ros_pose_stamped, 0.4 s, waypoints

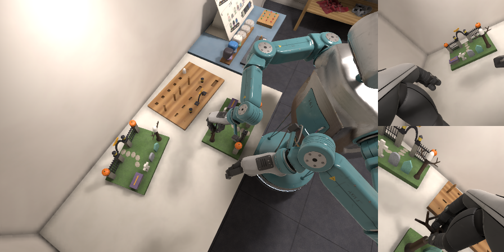R 599 21 151, 3 4 -100, 79 -62 -1, 8, tips 15 35 125, 22 56 126, 4 59 125. L 548 257 323, 0 0 -100, -100 0 0, 96, tips 15 12 123, 21 -106 124, 4 -106 125. Base. Camera 729 392 941, -2 -45 -89, -100 9 -2
right_pose: {position: {x: 0.5991, y: 0.0206, z: 0.1515}, orientation: {x: -0.899, y: -0.437, z: -0.021, w: 0.013}}
right_gripper: {position: 0.0077}
right_thumb: {thumb_x: 0.0152, thumb_y: 0.0350, thumb_z: 0.1250}
right_index: {index_x: 0.0217, index_y: 0.0564, index_z: 0.1261}
right_middle: {middle_x: 0.0040, middle_y: 0.0590, middle_z: 0.1250}
left_pose: {position: {x: 0.5476, y: 0.2567, z: 0.3225}, orientation: {x: 0.707, y: -0.707, z: 0.000, w: 0.000}}
left_gripper: {position: 0.0960}
left_thumb: {thumb_x: 0.0152, thumb_y: 0.0120, thumb_z: 0.1231}
left_index: {index_x: 0.0212, index_y: -0.1057, index_z: 0.1242}
left_middle: {middle_x: 0.0041, middle_y: -0.1062, middle_z: 0.1253}
base: {forward: 0.0000, left: 0.0000, turn_left: 0.000}

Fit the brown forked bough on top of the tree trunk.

right_pose: {position: {x: 0.5989, y: 0.0203, z: 0.1410}, orientation: {x: -0.899, y: -0.438, z: -0.020, w: 0.013}}
right_gripper: {position: 0.0000}
right_thumb: {thumb_x: 0.0160, thumb_y: 0.0420, thumb_z: 0.1230}
right_index: {index_x: 0.0205, index_y: 0.0513, index_z: 0.1246}
right_middle: {middle_x: 0.0042, middle_y: 0.0572, middle_z: 0.1242}
left_pose: {position: {x: 0.5476, y: 0.2565, z: 0.3226}, orientation: {x: 0.707, y: -0.707, z: 0.000, w: 0.000}}
base: {forward: 0.0001, left: 0.0002, turn_left: 0.000}
